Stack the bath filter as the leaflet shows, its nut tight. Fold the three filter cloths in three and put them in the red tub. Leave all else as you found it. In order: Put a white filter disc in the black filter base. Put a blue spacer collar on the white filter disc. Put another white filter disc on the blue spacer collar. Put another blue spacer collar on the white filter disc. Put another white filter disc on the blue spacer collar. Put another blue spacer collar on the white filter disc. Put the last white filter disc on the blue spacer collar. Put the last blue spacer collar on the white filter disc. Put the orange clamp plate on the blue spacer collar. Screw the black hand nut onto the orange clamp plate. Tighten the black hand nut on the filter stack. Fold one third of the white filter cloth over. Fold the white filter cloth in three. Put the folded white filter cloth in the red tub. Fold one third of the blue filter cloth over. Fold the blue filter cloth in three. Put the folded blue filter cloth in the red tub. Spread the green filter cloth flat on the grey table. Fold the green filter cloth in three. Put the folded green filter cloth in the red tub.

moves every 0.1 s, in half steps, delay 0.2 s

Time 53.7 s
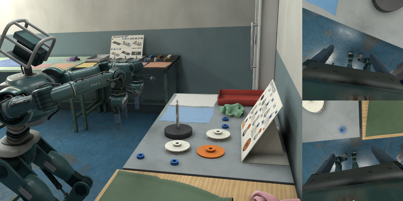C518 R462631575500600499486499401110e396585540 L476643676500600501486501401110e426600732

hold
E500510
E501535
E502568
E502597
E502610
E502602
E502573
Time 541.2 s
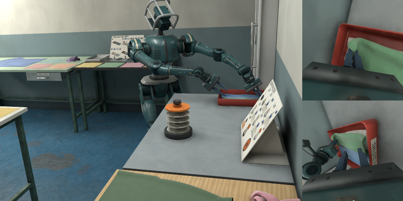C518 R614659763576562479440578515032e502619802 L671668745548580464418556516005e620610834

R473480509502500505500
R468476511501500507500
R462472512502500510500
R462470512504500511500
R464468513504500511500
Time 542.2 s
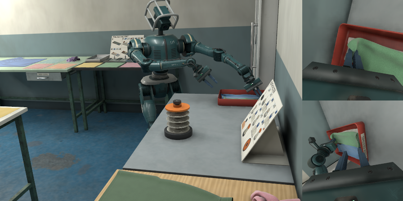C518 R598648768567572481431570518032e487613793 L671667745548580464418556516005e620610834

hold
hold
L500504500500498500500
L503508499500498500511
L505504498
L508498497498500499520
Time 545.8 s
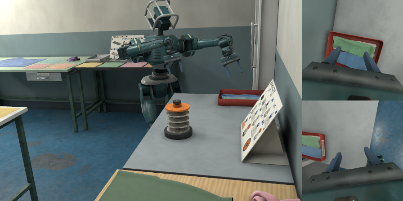C518 R533627777516595472401514492070e449586789 L625626758523589460410535526070e635586851

L410456510500510513500
L412458510501510512500
L419462509501510512500
L438470507502508510500e486482488
L462482505501506507500
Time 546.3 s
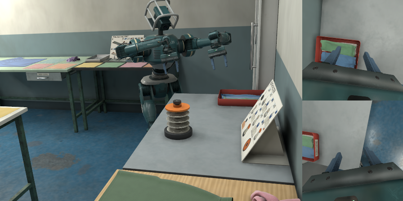C518 R529626778513595472401510490070e448585790 L604615761510591459409525534070e633582848

L481492502
hold
hold
hold
L502500501
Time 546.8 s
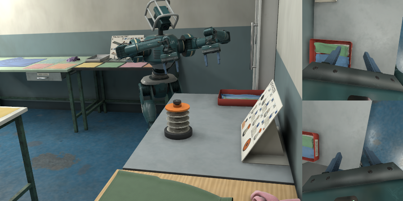C518 R529626778513595472401510490070e448585790 L595611762504591459410521538070e630580846

hold
hold
hold
hold
hold
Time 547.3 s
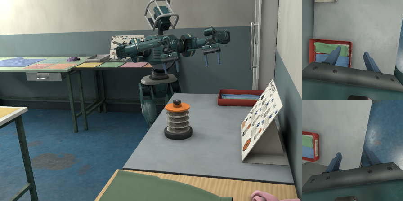C518 R529626778513595472401510490070e448585790 L595611762504591459410521538070e631580846

hold
hold
hold
hold
hold
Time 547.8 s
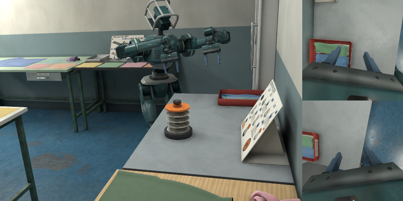C518 R529626778513595472401510490070e448585790 L595611762504591459410521538070e631580846

done
